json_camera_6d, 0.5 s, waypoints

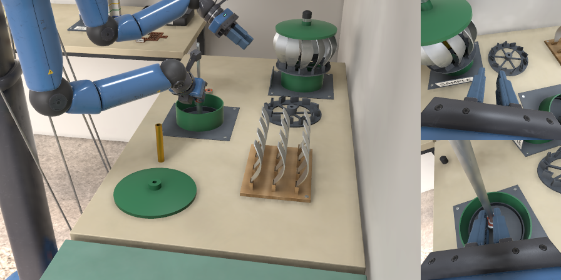R -36 -133 1565, 28 18 94, 94 16 -31, 14. L 117 -318 1686, 76 65 0, -47 55 -69, 24. Base. Camera 750, -1 -87 -50
{"right": {"position": [-0.036, -0.133, 1.565], "rotation": [0.207, -0.971, 0.121, 0.937, 0.161, -0.311], "gripper": 0.014}, "left": {"position": [0.117, -0.318, 1.686], "rotation": [0.447, -0.525, -0.725, -0.473, 0.549, -0.689], "gripper": 0.024}, "base": [0.000, 0.000, 0.000]}

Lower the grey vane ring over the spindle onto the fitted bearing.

{"right": {"position": [-0.036, -0.135, 1.563], "rotation": [0.215, -0.966, 0.141, 0.937, 0.163, -0.310], "gripper": 0.026}, "left": {"position": [0.118, -0.317, 1.687], "rotation": [0.448, -0.524, -0.724, -0.473, 0.548, -0.690], "gripper": 0.024}, "base": [0.000, 0.000, 0.000]}
